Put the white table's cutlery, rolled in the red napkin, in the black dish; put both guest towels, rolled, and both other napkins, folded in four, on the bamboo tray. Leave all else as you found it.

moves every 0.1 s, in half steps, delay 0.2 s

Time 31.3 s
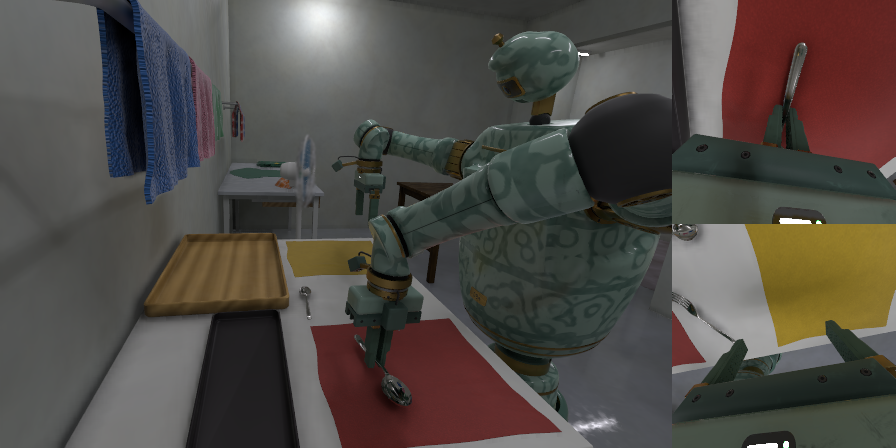C516 R523561485501600500479500598110e541510555 L520594375493600499595507531008e562503326

L501504498
hold
hold
hold
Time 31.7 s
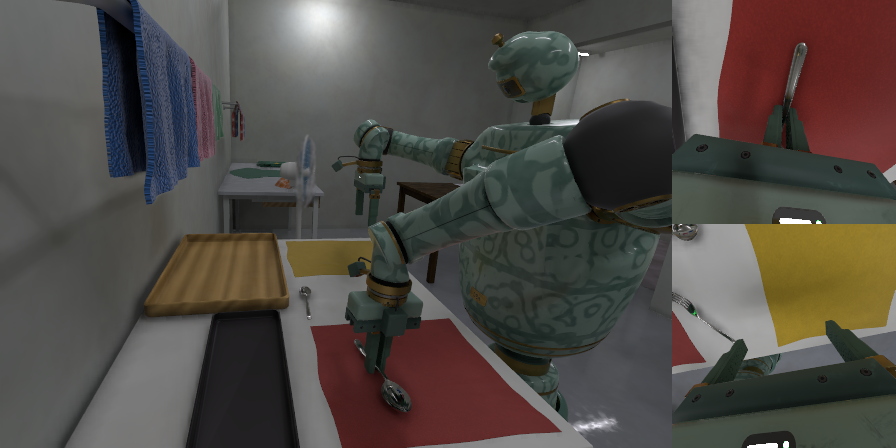C516 R523561485501600500479500598110e541510555 L520596375493600499595507531008e561504326

hold
L502496501
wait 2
L500500500
hold
L500500500500498500516
hold
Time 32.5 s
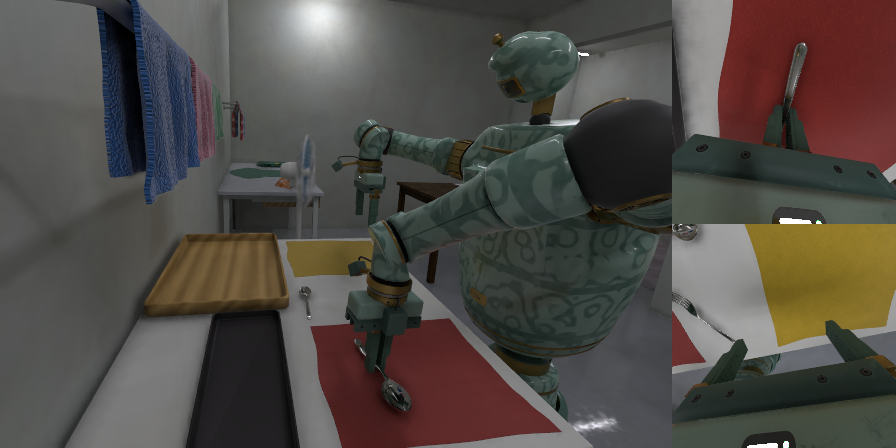C516 R523561485501600500479500598110e541510555 L520596375493600499595507531008e561504326

L502498501
hold
hold
hold
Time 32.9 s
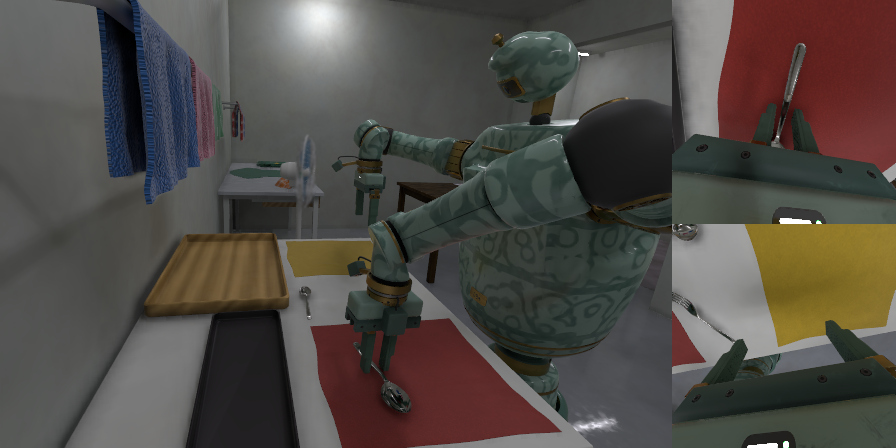C516 R523561485501600500479500598110e541510555 L520596375493600499594507532024e561504326

hold
L503490499
L504478497
L506468494
L510462490498502499500e519480485
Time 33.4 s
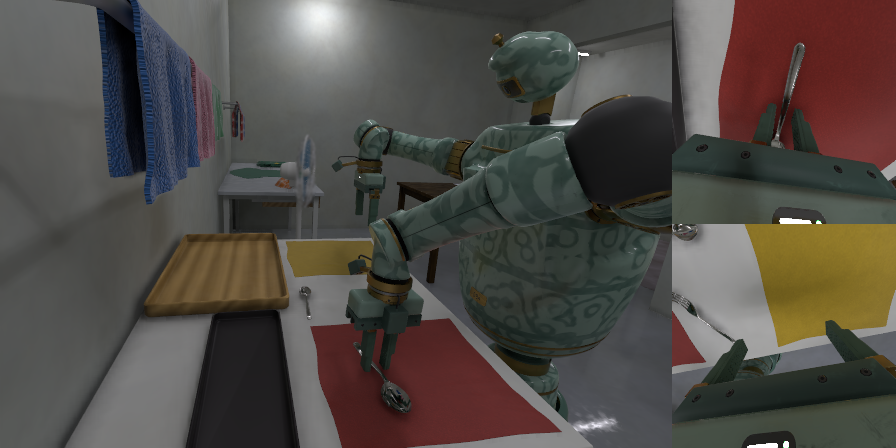C516 R523561485501600500479500598110e541510555 L520593375493600499594507532024e562502326

L512460486e521480482
L513462480500502500500e526484482
L515464476500502500500
L517466473500504500500
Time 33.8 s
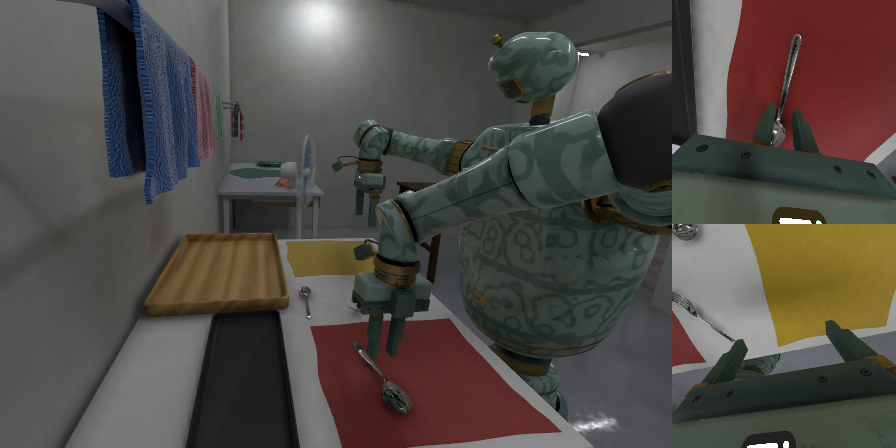C516 R523561485501600500479500598110e541510555 L522585372493600498595508531024e567498322

L517466473
L516468475501504498500
L513474480
L510482485
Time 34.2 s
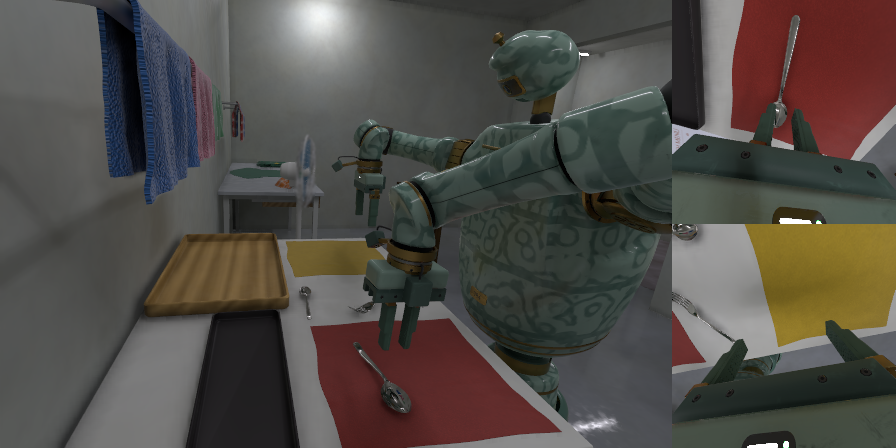C516 R523561485501600500479500598110e541509555 L526578366493600499596507528024e575495318

L507490492498500499500
hold
hold
hold
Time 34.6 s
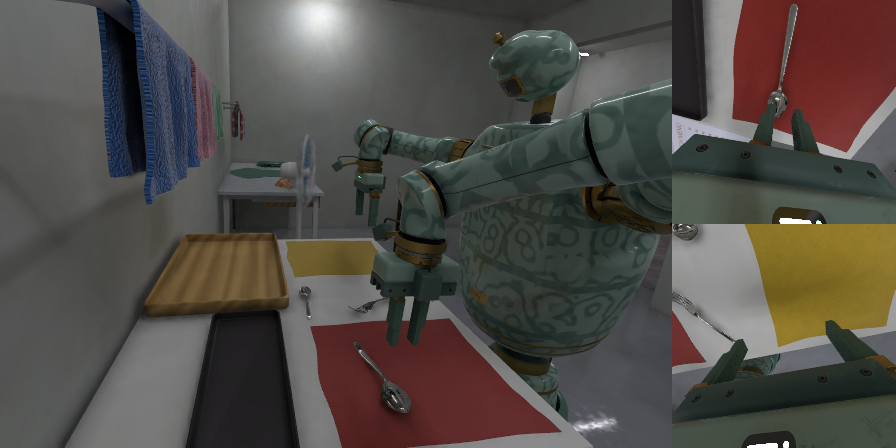C516 R523561485501600500479500598110e541509555 L528575364493600498596507527024e577493316

L501498498
L499496493
L499492481496498503500
L500488466494494503500
L502482451492490502500
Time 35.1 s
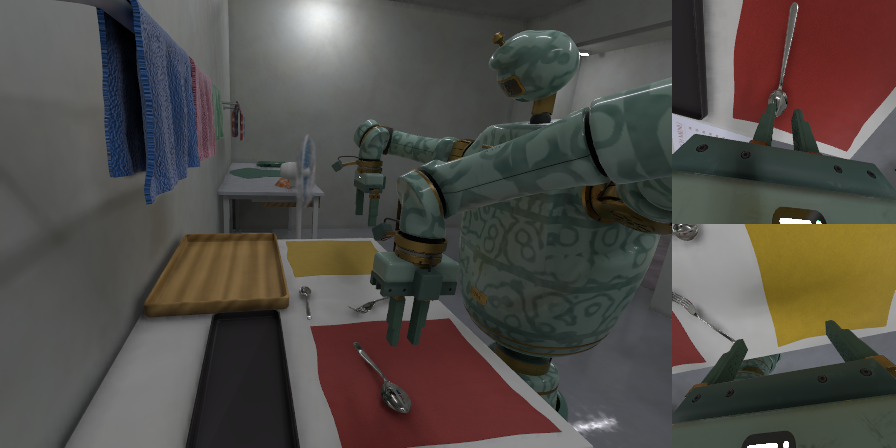C516 R523561485501600500479500598110e541509555 L527575363493600498596507528024e579493316

L504476438489488503500
L505472428488488505500e543478487
L510468419488486505500e551478487
L518464412488482505500e558478486
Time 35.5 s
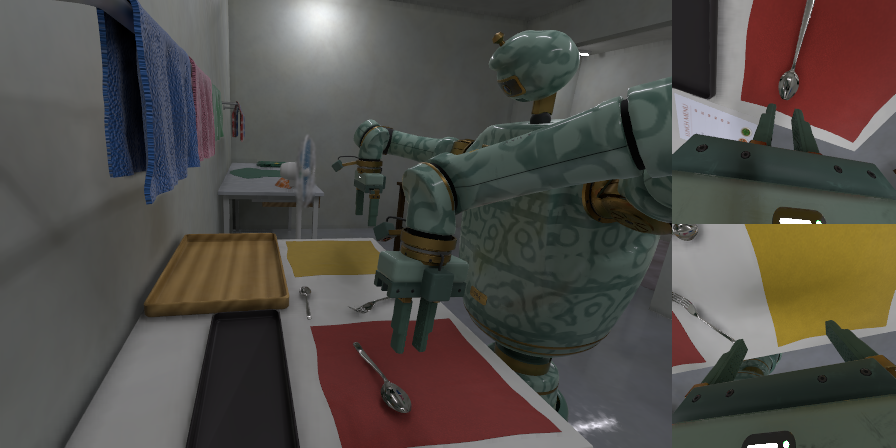C516 R523561485501600500479500598110e541510555 L528571351491599491593512534024e586490313

L525464409489480503500e563482484
L533464406489480503500e569490483
L539468407492478502500e571500482
L546470411494478503500e575504484
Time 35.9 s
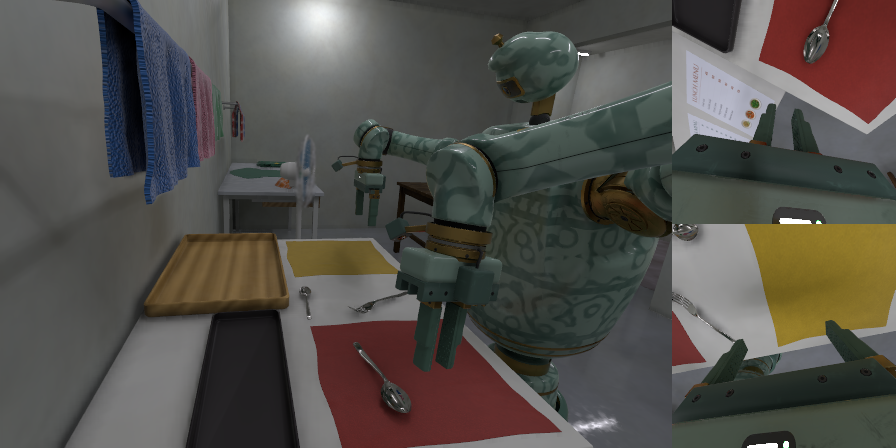C516 R523561485501600500479500598110e541510555 L532564332489598482588518545024e600487309

L550478420496480503500e574512486
L552486430501480503500e572526485
L549498443504482502500e565536485
L547508455506486501500e557542488
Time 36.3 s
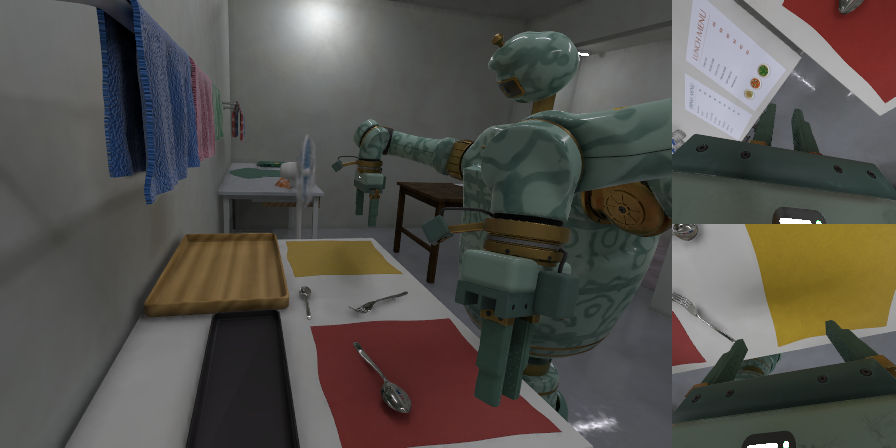C516 R523561485501600500479500598110e541510555 L542558314490597478579522557024e617491305

L541514470509490500500e550552488
L531520485512494500500e538558489
L520528497513500500500e521562491
L509530509513504500500e514562492
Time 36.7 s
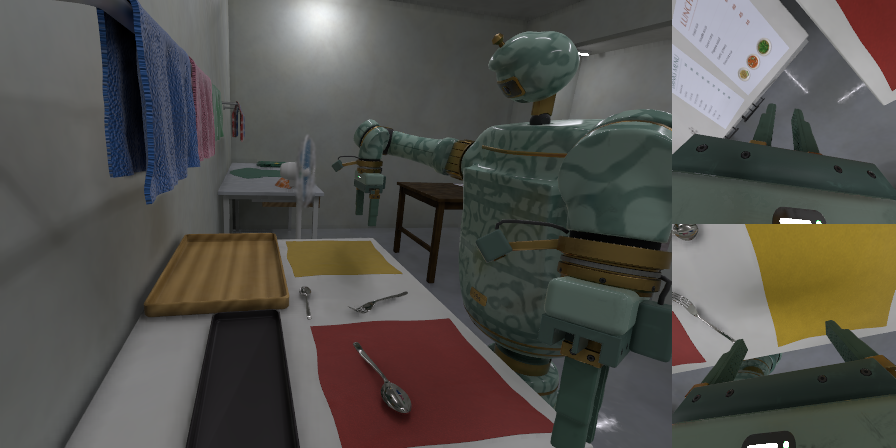C516 R523561485501600500479500598110e541510555 L551560306490598483573519566024e628503303

L497528521512508500500e498566492
Re501500498 L488526530512514500500e485566494
L478522536512518500500e476560494
L471516541507520499500e463548496
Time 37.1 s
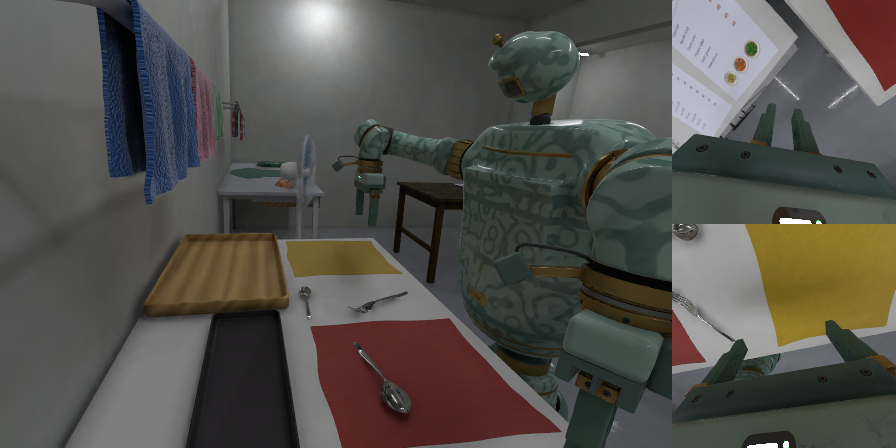C516 R523561485501600500479500598110e541510555 L552566309489599494576513564024e629516301

L466510545504522500500
L464504544504522502500e452536501
L464500542501524503500e453522502
L465494540496524503500e453514502
